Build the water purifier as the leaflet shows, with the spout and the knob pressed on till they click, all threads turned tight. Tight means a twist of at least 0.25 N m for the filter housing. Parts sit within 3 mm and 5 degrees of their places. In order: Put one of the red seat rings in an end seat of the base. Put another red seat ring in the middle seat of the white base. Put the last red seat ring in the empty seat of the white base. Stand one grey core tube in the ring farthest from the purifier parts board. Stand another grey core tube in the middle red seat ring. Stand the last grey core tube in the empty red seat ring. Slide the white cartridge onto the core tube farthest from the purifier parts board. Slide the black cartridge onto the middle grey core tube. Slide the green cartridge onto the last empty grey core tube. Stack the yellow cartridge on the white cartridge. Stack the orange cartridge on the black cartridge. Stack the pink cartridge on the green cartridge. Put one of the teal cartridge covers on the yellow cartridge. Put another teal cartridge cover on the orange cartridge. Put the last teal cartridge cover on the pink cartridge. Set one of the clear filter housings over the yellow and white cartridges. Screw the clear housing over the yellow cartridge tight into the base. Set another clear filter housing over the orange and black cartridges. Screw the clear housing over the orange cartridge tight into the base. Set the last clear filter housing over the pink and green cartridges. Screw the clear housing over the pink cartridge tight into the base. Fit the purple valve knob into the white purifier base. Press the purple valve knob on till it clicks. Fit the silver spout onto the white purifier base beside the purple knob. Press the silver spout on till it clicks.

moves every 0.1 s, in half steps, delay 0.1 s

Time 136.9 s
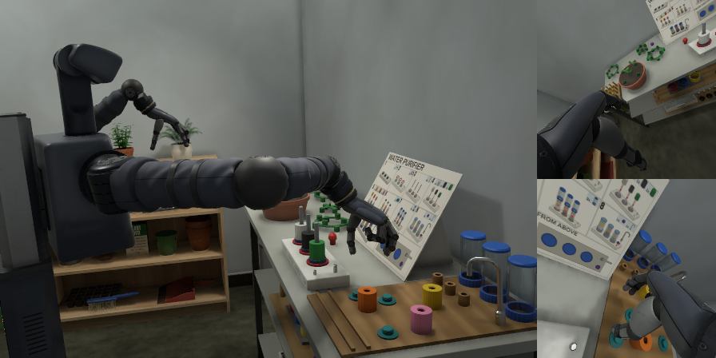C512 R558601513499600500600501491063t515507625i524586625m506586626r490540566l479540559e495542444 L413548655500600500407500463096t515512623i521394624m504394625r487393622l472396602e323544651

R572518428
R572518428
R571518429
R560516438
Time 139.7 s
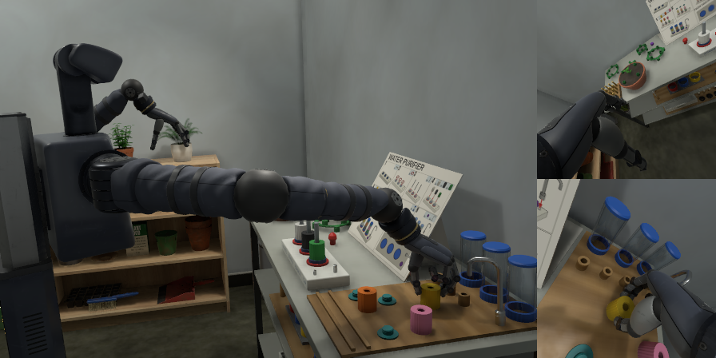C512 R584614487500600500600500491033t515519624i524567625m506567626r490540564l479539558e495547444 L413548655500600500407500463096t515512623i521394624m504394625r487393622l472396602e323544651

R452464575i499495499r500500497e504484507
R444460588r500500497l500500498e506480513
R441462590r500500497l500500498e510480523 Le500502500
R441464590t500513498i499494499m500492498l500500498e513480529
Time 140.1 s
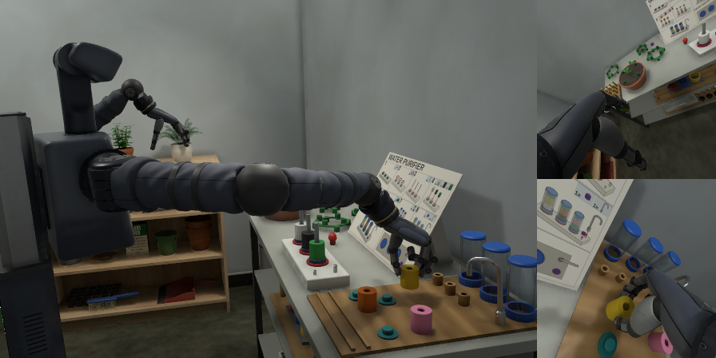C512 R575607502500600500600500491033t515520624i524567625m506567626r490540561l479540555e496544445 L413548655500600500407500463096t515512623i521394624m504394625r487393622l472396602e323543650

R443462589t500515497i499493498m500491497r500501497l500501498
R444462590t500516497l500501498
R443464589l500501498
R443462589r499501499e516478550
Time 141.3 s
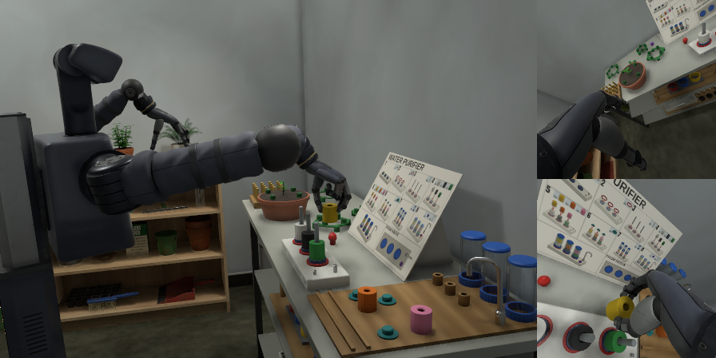C512 R538583559500600500600500491032t515520624i524567625m507567626r490543556l478542551e503531480 L413548655500600500407500463096t515512623i521394624m504394625r487393622l472396602e323544651

R441470590
R443478589e482484588
R453496574m499490496e483492574
R467512553e487502555
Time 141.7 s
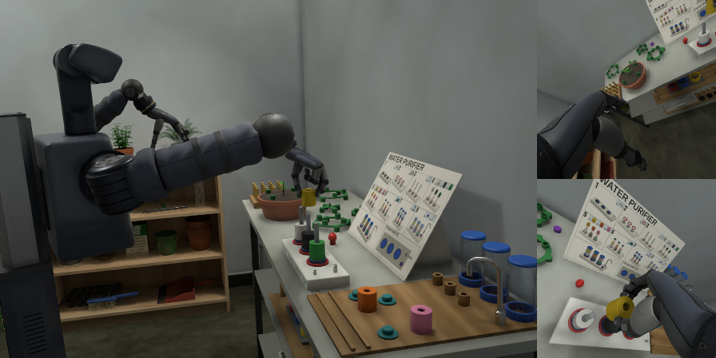C512 R525577578500600500600500491032t515520624i524567625m507567626r490543556l478542551e501527499 L413548655500600500407500463096t515512623i521394624m504394625r487393622l472396602e323544651

R483514526
hold
hold
R499500499
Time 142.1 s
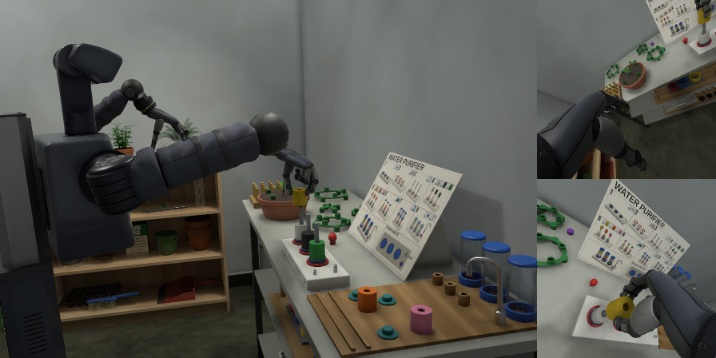C512 R521579585500600500600500491032t515519624i523566625m506566625r490543556l478542551e499528506 L413548655500600500407500463096t515512623i521394624m504394625r487393622l472396602e323544651

R499500501
R501504501
R504506502497500500500
R503508500
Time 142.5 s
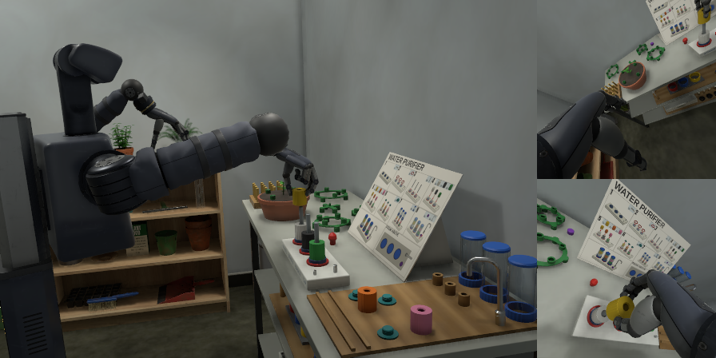C512 R521579585500600500600500491032t515519624i523566625m506566625r490543556l478542551e499528506 L413548655500600500407500463096t515512623i521394624m504394625r487393622l472396602e323544651

R500508500
R500510500
R501512499
R501532499
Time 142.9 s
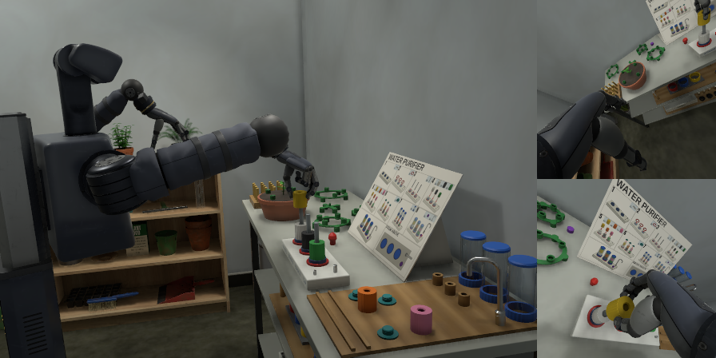C512 R521581586500600499600500491032t515519624i523566625m506566625r490543556l478542551e499529507 L413548655500600500407500463096t515512623i521394624m504394625r487393622l472396602e323544651

R501552499
R501560499
R501550499
R499530499
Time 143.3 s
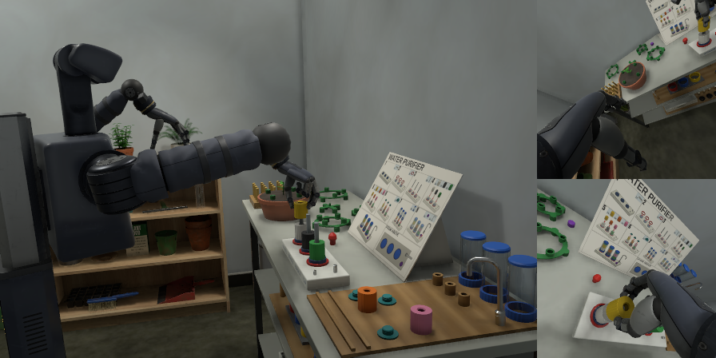C512 R522590585500600499600500491032t515519624i523566625m506566625r490543556l478542551e500534508 L413548655500600500407500463096t515512623i521394624m504394625r487393622l472396602e323544651

hold
hold
hold
hold
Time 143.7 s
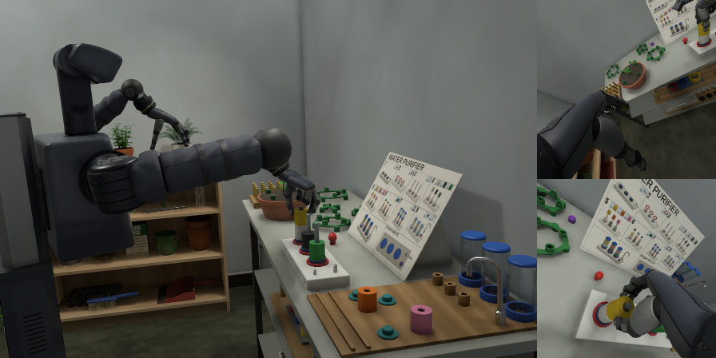C512 R521594585500600499600500491032t515519624i523566625m506566625r490543556l478542551e500536508 L413548655500600500407500463096t515512623i521394624m504394625r487393622l472396602e323544651

Rt500508499i500497500m500495499
R500500500500498500500t499500500i500499500m500499500
Rt500498500i500501500m500501500
R500498500500502500500t500498500i500503500m500503500
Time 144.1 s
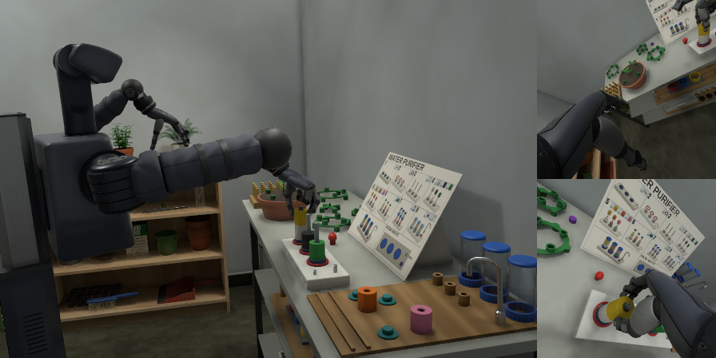C512 R521594585500600499600500492034t515518625i524567625m506567626r490543556l478542551e500536508 L413548655500600500407500463096t515512623i521394624m504394625r487393622l472396602e323544651

R500496500t500497500i500504500m500504500
R501488499t500493500i500510500m500511500r500499502l500499501e499488499
R502468493t500488500i500516500m500517500r500498505l501498505e499478493
R502450485t500493500r500499504l500499503e500468482
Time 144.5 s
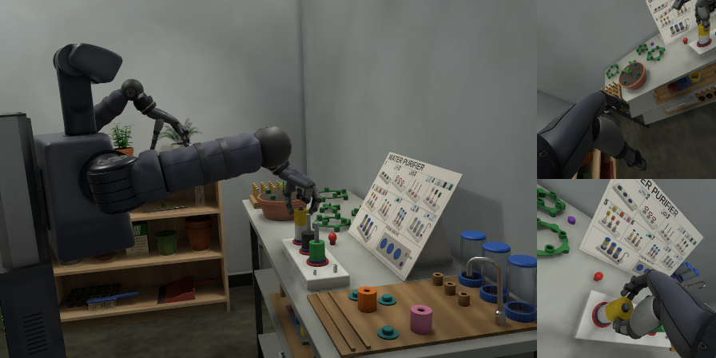C512 R522592585500600499600500491047t515513625i524574625m506575626r490543557l478541551e500535508 L413548655500600500407500463096t515512623i521394624m504394625r487393622l472396602e323544651

R509446465r500497504l501499506e505472463
R516452443i500503500r500498504l500499504e509474441
R523470418
R527490401l500500502
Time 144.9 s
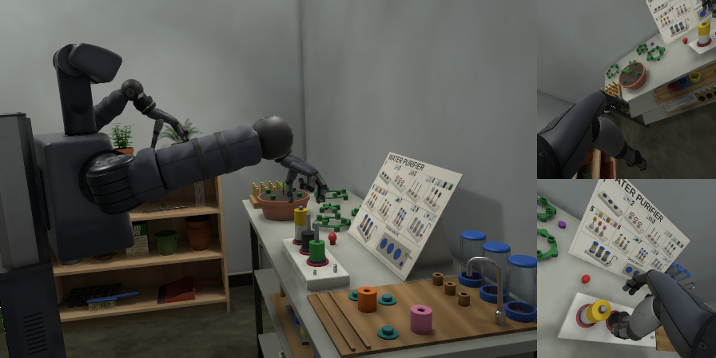C512 R524582576500600499600500491064t515507625i524585626m506586626r490540563l478540558e501529500 L413549655500600500407500463096t515512623i521394624m504394625r487393622l472396602e323544651

R530506393r500500502l501500501
R530512393
R531516394e495510395
R529518394500500500500r500501501e487510396
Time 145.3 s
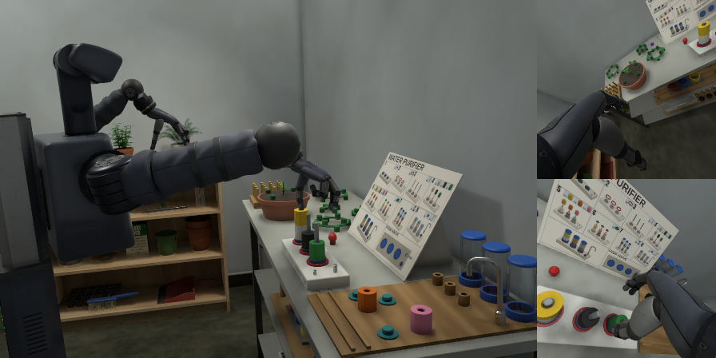C512 R530583554500600499600500491064t515507625i524586626m506586626r490540565l479539559e503531478 L413548655500600500407500463096t515512623i521394624m504394625r487393622l472396602e323544651

R529516394e482516398
R530516393e476522401
R530518393e469522402
R530518393e463520407
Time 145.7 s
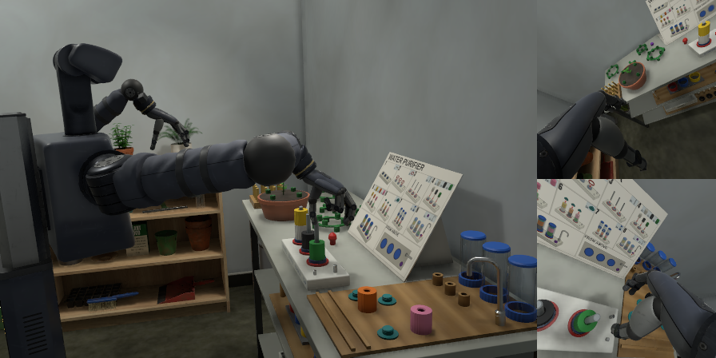C512 R537587531500600499600500491064t515507625i524586626m506586626r490540566l479539559e499534456 L413548655500600500407500463096t515512623i521394624m504394625r487393622l472396602e323544651

R530516395500500500500
R530518395
R527526395
R528534397
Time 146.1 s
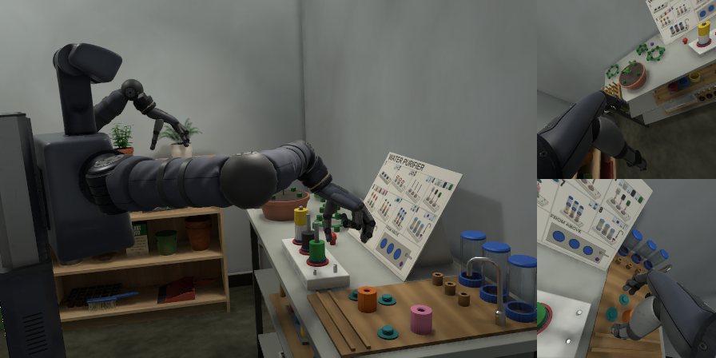C512 R543591509500600499600500491064t515507625i524586626m506586626r490540566l479539559e491539437 L413548655500600500407500463096t515512623i521394624m504394625r487393622l472396602e323544651

R526546407
R523556421501500499500
R516560446
R509556471
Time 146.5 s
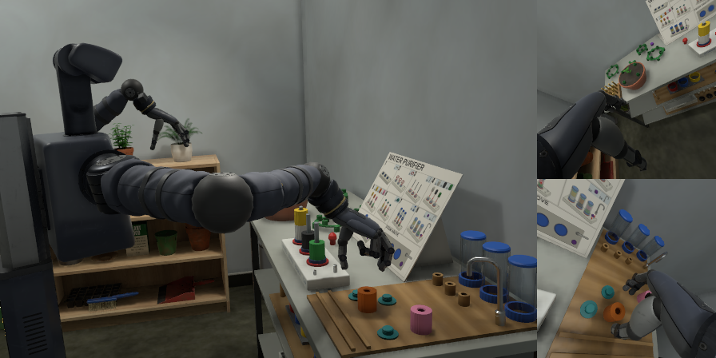C512 R548600492500600500600500491064t515507625i524586626m506586626r490540566l479539559e481545424 L413548655500600500407500463096t515512623i521394624m504394625r487393622l472396602e323544651

R502534490500500500500
R500512497
hold
hold
R500502500t500504500i500495500m500495500
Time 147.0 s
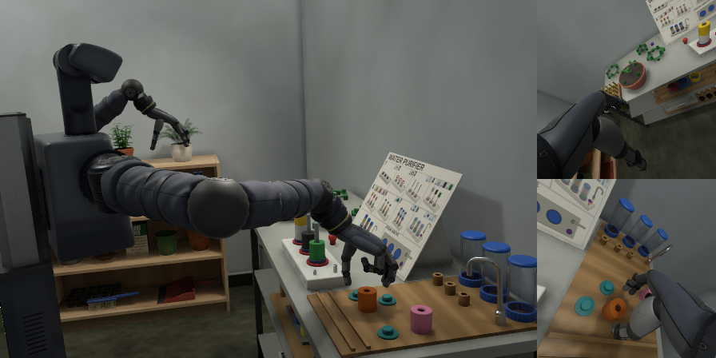C512 R549607488500600500600500491064t515507625i524586626m506586626r490540566l479539559e479546423 L413548655500600500407500463096t515512623i521394624m504394625r487393622l472396602e323544651

R501508501
R503516500m500495500
R500522500t500504500i500495500m500494500
R500526500i500495500m500494500
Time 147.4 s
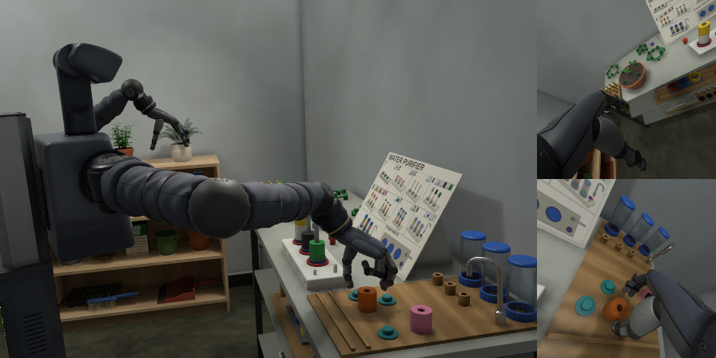C512 R549610488500600500600500491055t515511625i524581626m506581626r490540566l479539559e480546423 L413548655500600500407500463096t515512623i521394624m504394625r487393622l472396602e323544651

R500524500t500504500i500495500m500494500
R500518500t500504500i500495500m500494500
R500512500t500504500i500494500m500494500
Rt500504500i500494500m500494500
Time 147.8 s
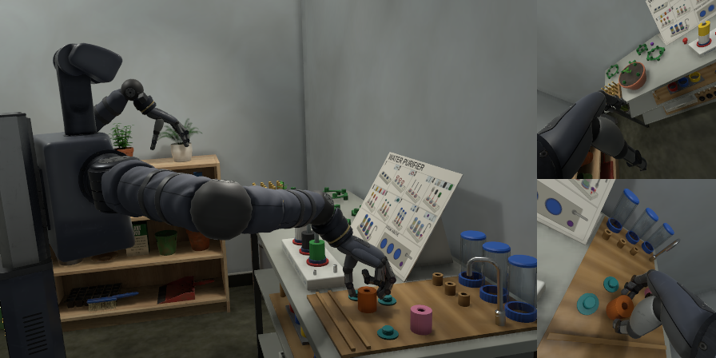C512 R549614488500600500600500491043t515515625i524574626m506573626r490540566l479539559e480547424 L413548655500600500407500463096t515512623i521394624m504394625r487393622l472396602e323544651

R500502500t500505500i500494500m500494500
Rt500505500i500494500m500494500
Rt500501500i500494500m500499500
Rt500504499i500498499m500497498
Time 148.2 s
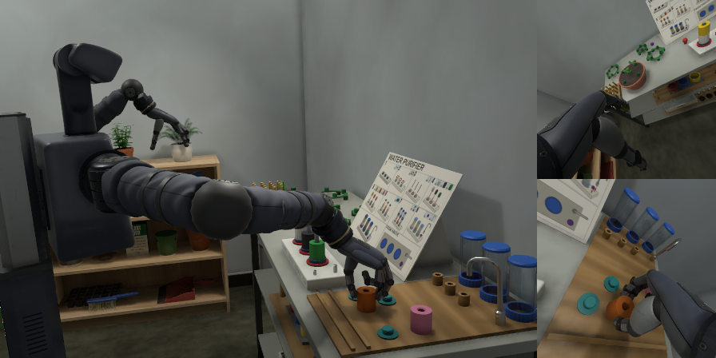C512 R549615488500600500600500491035t515518625i524568626m506568626r490540566l479539559e480547424 L413548655500600500407500463096t515512623i521394624m504394625r487393622l472396602e323544651

Rt500510498i499497499m500495498r500500499l500500499
R500496500t501516497i499495498m500493497r500500497l500500497
R499488501t501513498i499495499m500495498
R498468504t501511498r500500497
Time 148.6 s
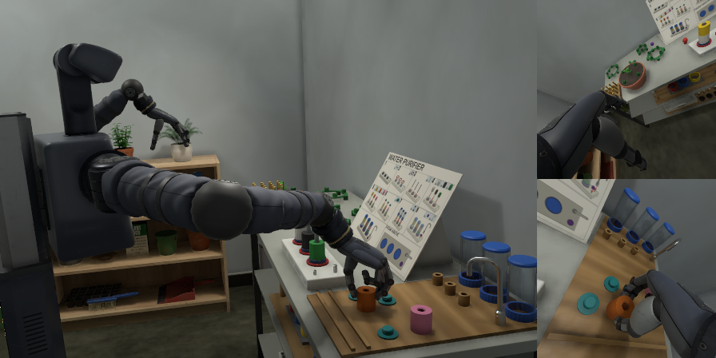C512 R549614488500600500600500491033t515520624i524567625m506567625r490540564l479540557e480547424 L413548655500600500407500463096t515512623i521394624m504394625r487393622l472396602e323544651

R497446505r500500497l501501498
R497434511l501501498
R495434518r500500497l501501498e504482504 Le500502500
R491438529r500500497l500500498
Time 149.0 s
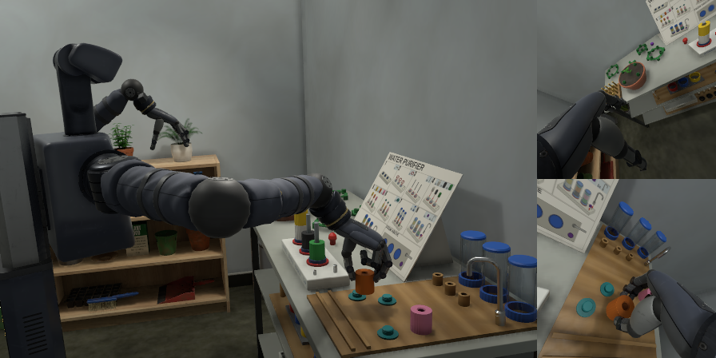C512 R549603489500600500600500491033t515520624i524568626m506567625r490540561l479540555e480546423 L413548655500600500407500463096t515512623i521394624m504394625r487393622l472396602e323544651

R488440540
R481442557r500501497l500500498
R476440575
R471448590
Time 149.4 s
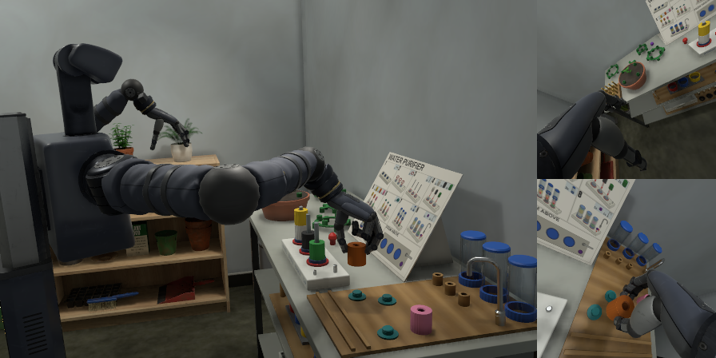C512 R545590499500600500600500491033t515520624i524568626m506567625r490541558l479540552e483542427 L413548655500600500407500463096t515512623i521394624m504394625r487393622l472396602e323544651

R469458600r499501499l500501499
R467468604e547464579
R467474604t501512498i499494498m500494498r500502499e542464583
R466476603t501514497i499493498m500493498e538468587
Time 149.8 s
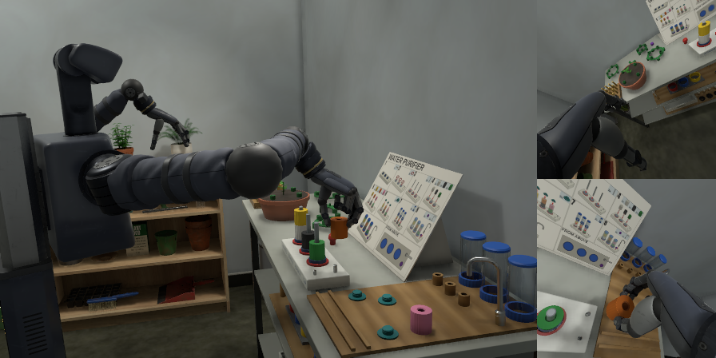C512 R539582521500600500600500491033t515520624i524568626m506567625r490542556l478541551e493536441 L413548655500600500407500463096t515512623i521394624m504394625r487393622l472396602e323544651

R466478603t501515497i499492498e533472594
R467478604e527474596
R467480604e521476599
R466484606r499500500e516480601
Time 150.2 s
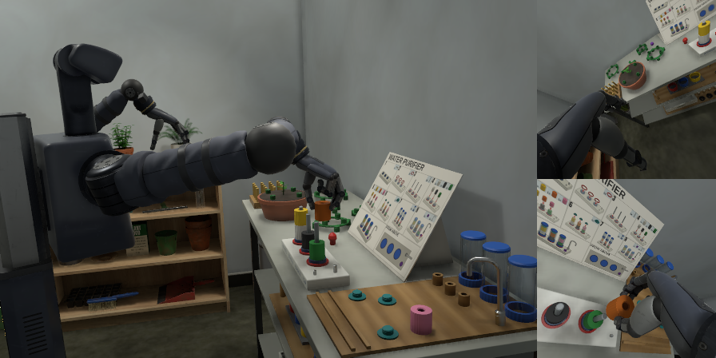C512 R531577543500600500600500491032t515520624i524567625m506567625r490543556l478542551e500530461 L413548655500600500407500463096t515512623i521394624m504394625r487393622l472396602e323544651

R466492600e510488601
R473508581e505500581
R481520557e502504560
R491518529
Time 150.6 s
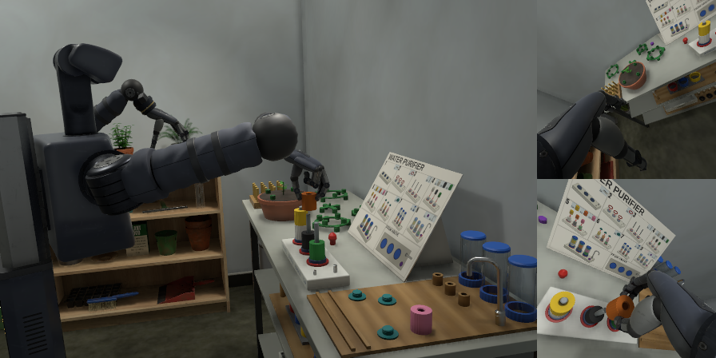C512 R525577562500600500600500491032t515520624i524567625m506567625r490543556l478542551e502527482 L412549655500600500407500463096t515512623i521394624m504394625r487393622l472396602e323544651

hold
hold
hold
R500504497
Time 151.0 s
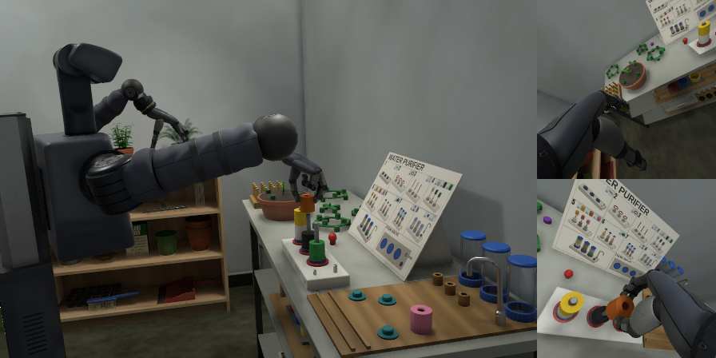C512 R524579564500600500600500491032t515520624i524567625m506567625r490543556l478542551e503527485 L413548655500600500407500463096t515512623i521394624m504394625r487393622l472396602e323544651

R500508497501500499500
R500508497
R500508497
R501508499
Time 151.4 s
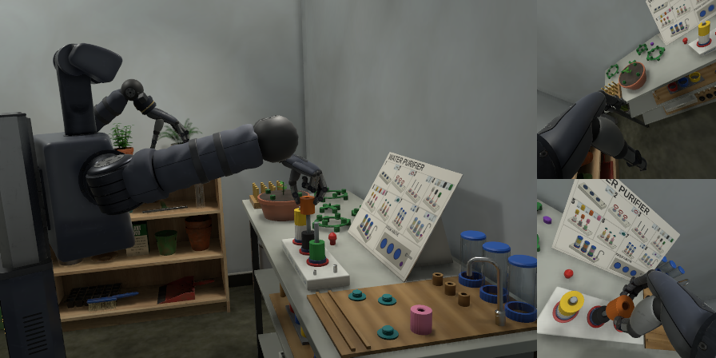C512 R524580564501600501600499491032t515520624i524567625m506567625r490543556l478542551e503528485 L413548655500600500407500463096t515512623i521394624m504394625r487393622l472396602e323544651

R500514500
R500532500
R500552500
R501558499
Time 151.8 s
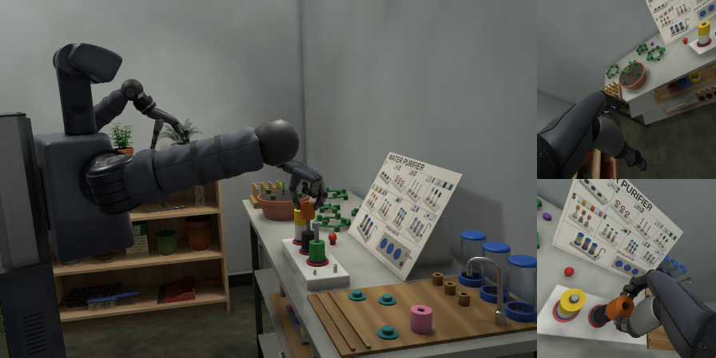C512 R524586564501600501600499491032t515520624i524567625m506567625r490543556l478542551e503530485 L413548655500600500407500463096t515512623i521394624m504394625r487393622l472396602e323544651

R501550499e503518506
R500530500
hold
hold
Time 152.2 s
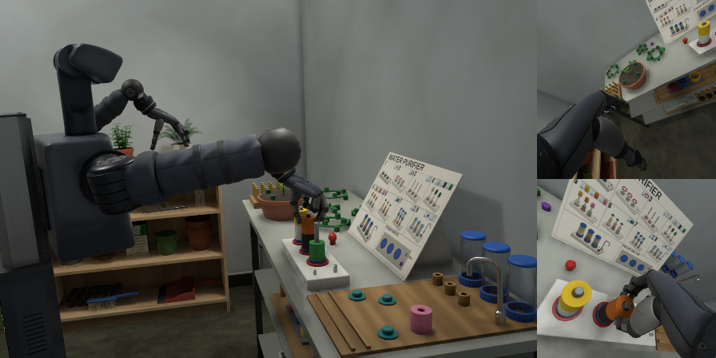C512 R525594564501600501600499491032t515520624i524567625m506567625r490543556l478542551e504534486 L413548655500600500407500463096t515512623i521394624m504394625r487393622l472396602e323544651

hold
R500500500t501511498i499494498m500495498
R500500500500498500500t500504500i500498500m500498500
Rt500499500i500501500m500501500
R500498500500500500500t500498500i500502500m500502500
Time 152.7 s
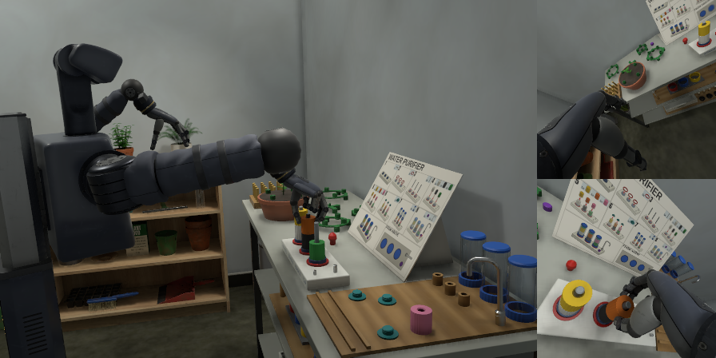C512 R525594564501600501600499492034t515519624i524568625m506568626r490543556l478542551e504534486 L413548655500600500407500463096t515512623i521394624m504394625r487393622l472396602e323544651

R500496500500502500500t500497500i500503500m500504500
R500488500t500496500i500504500m500504500
R500470497t500490500i500514500m500514500r500498504l500499501
R502450493t500490500i500515500m500515500r500499504l501498505
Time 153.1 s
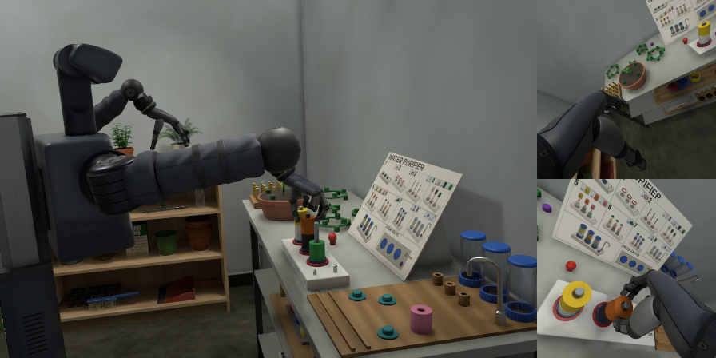C512 R525593564501600501600499491042t515515625i524572625m506572626r490543556l478541551e504534486 L413548655500600500407500463096t515512623i521394624m504394625r487393622l472396602e323544651

R508442482t500494500r500498507l500499504
R515450468l500499503
R526474442r500500503l500500502
R537498419r500500502e493500420
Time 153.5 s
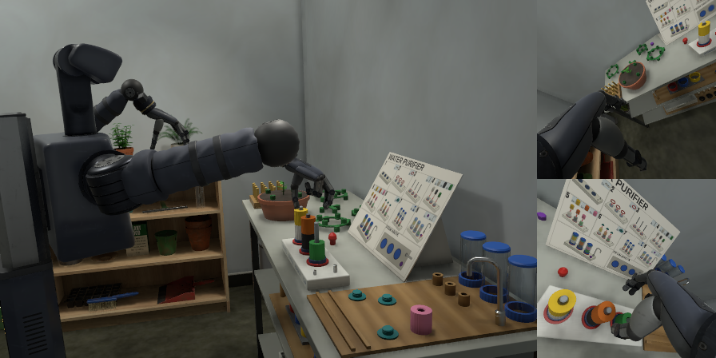C512 R527582559501600501600499491063t515508625i524585625m506586626r490540563l478540556e503530481 L413548655500600500407500463096t515512623i521394624m504394625r487393622l472396602e323544651

R542516406r500500502l501500502e489508410
R544524405
R542528406r500500502l500500502
R542528406l500500502
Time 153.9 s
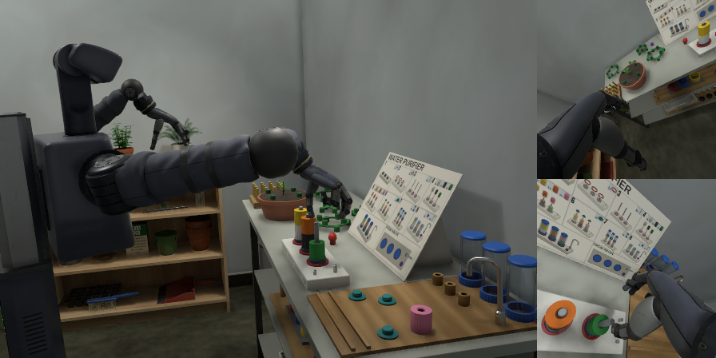C512 R536585539501600501600499491063t515508625i524586625m506586626r490540565l479539558e501532463 L413548655500600500407500463096t515512623i521394624m504394625r487393622l472396602e323544651

R542526406
R544526405e469516426
R542528406
R542526406
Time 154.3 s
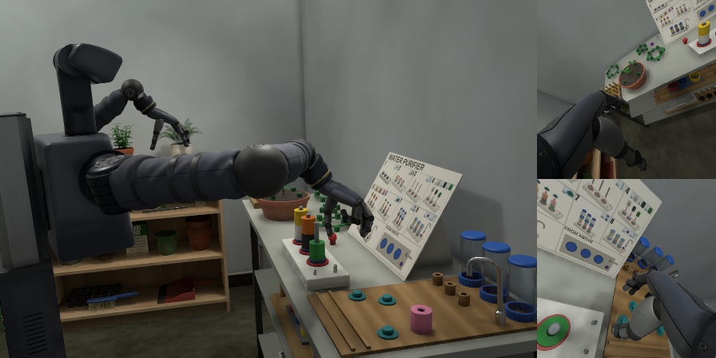C512 R545591519501600501600499491063t515508625i524586625m506586626r490540566l478539559e496537446 L413548655500600500407500463096t515512623i521394624m504394625r487393622l472396602e323544651

R542528406
R544528405
R542526406499500501500
R542526406
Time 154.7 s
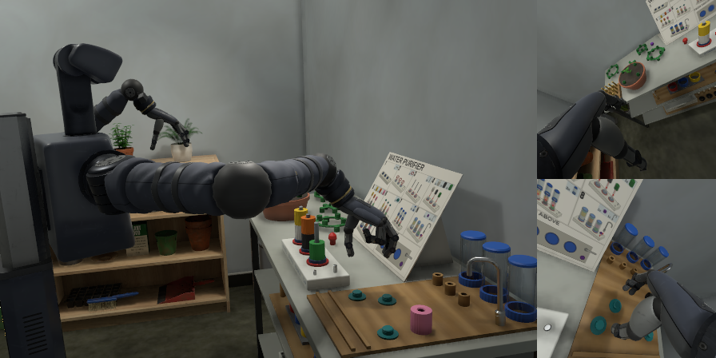C512 R554597499500600501600500491063t515508625i524586625m506586626r490540566l478539559e488542433 L413548655500600500407500463096t515512623i521394624m504394625r487393622l472396602e323544651

R542526406
R542526406
R542526406
R542526409
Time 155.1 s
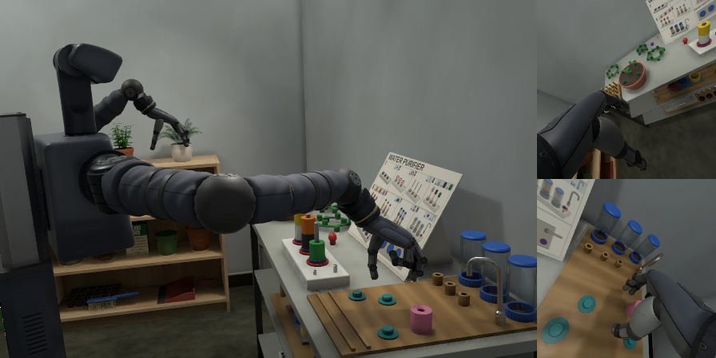C512 R563603479500600500600500491063t515508625i524586625m506586626r490540566l478539559e482545425 L413548655500600500407500463096t515512623i521394624m504394625r487393622l472396602e323544651

R536524420
R529518436
R516508464
R506502489
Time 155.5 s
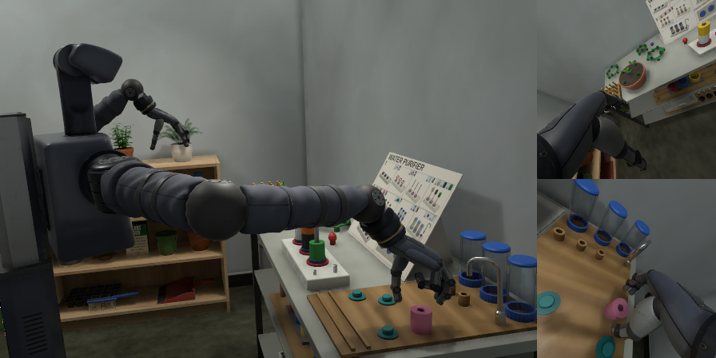C512 R570607463500600500600500491063t515508625i524586625m506586626r490540566l478539559e479547422 L413548655500600500407500463096t515512623i521394624m504394625r487393622l472396602e323544651

R500500500
hold
Rt500504500i500496500m500496500
R500502500i500495500m500495500
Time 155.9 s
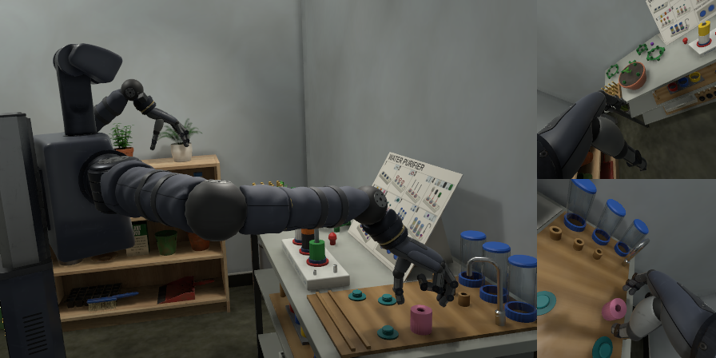C512 R571607463500600500600500491063t515508625i524586625m506586626r490540566l478539559e478547422 L413548655500600500407500463096t515512623i521394624m504394625r487393622l472396602e323544651

R501508501t500505500m500495500
R501516501t500504500i500495500m500495500e505496503
R501524501t500504500i500495500m500494500e503496503
R500526500t500504500i500495500m500494500e505500503
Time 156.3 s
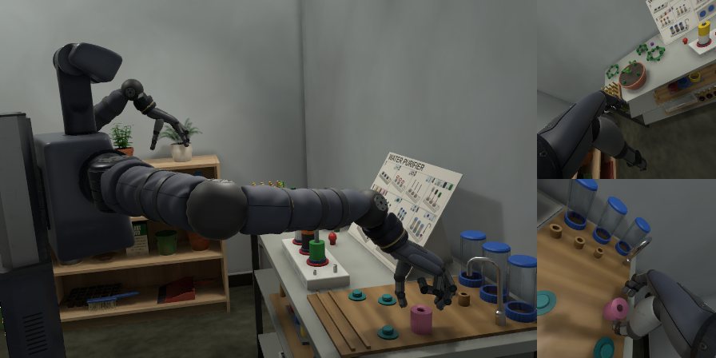C512 R571610463500600500600500491051t515513625i524579625m506579626r490540566l478539559e479547423 L413548655500600500407500463096t515512623i521394624m504394625r487393622l472396602e323544651

R500524500t500504500i500495500m500494500e504504502
R500518500t500504500i500495500m500494500e504502502
R500512500t500504500i500495500m500494500e503502500
Rt500504500i500495500m500494500e503500500
